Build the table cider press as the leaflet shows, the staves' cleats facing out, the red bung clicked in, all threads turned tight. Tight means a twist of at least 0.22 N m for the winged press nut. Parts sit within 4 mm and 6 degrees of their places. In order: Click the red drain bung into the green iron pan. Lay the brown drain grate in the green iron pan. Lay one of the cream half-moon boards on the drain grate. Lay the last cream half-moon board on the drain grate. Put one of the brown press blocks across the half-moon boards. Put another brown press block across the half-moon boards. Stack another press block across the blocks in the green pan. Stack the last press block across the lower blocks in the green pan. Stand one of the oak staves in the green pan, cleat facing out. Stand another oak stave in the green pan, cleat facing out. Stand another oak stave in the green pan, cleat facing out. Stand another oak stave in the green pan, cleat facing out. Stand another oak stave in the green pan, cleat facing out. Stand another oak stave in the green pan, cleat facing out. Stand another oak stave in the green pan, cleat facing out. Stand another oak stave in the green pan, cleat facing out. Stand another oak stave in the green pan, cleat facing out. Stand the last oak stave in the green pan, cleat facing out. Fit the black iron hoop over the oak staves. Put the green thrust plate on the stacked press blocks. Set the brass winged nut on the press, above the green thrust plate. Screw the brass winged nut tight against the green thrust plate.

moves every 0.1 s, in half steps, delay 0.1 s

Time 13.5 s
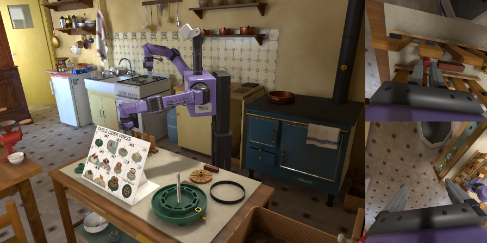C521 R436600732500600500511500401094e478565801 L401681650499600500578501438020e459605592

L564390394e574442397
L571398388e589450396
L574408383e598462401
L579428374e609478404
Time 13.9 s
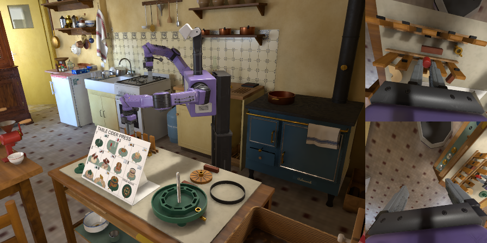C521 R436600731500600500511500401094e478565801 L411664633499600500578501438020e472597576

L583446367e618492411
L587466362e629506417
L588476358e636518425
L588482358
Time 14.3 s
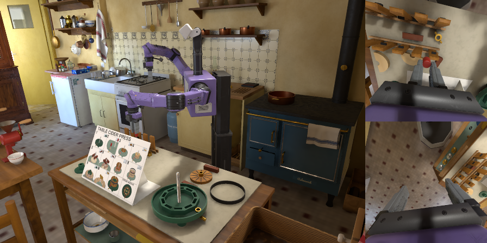C521 R436600731500600500511500401094e478565801 L424657612499600500578501438020e491597562

L588484358499502497500
L588484358
L590486358
L591486357
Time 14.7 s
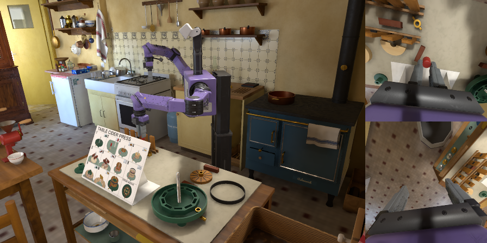C521 R436600732500600500511500401094e478565801 L437654590499600500578501437020e514602555

L589486356
L589486356
L589486356
L589486356501502498500
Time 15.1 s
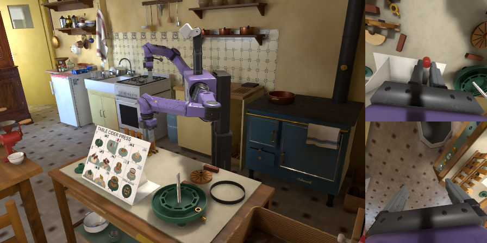C521 R436600731500600500511500401094e478565801 L449652570499600500578501437020e529607554

L589486356
L589486356
L589486356
L591484357
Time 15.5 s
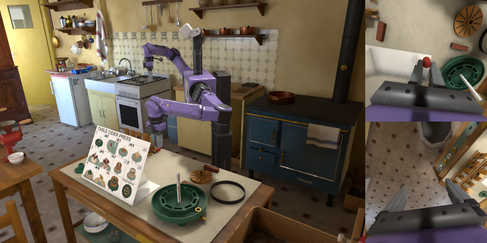C521 R436600731500600500511500401094e478565801 L464650545499600501577501436020e545614558

L591484357
L589484356
L589484356
L590486354
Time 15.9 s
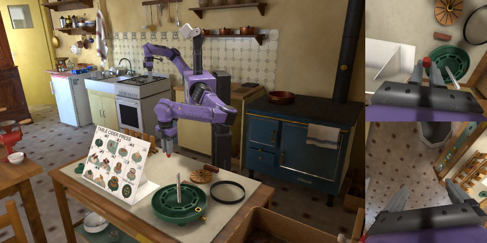C521 R436600731500600500511500401094e478565801 L476648526500600501577501436020e549615560

L589486356
L589486356e470500489
L589484356e457494484
L589484356498502499500e439484479
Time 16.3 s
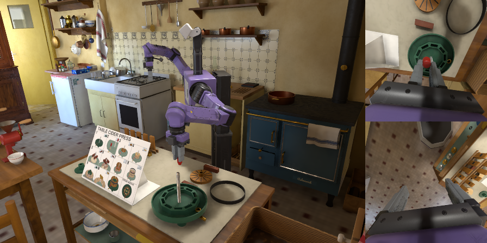C521 R436600731500600500511500401094e478565801 L492645500500600501577501436020e546615559

L588488360
L579514374
L566544395
L547580429
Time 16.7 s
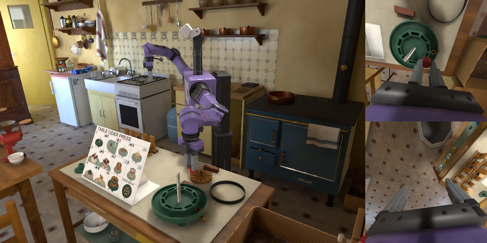C521 R436600731500600500511500401094e478565801 L503645482499600502577502436020e537611556

L528606458
L515624479
L507630492
L505624497
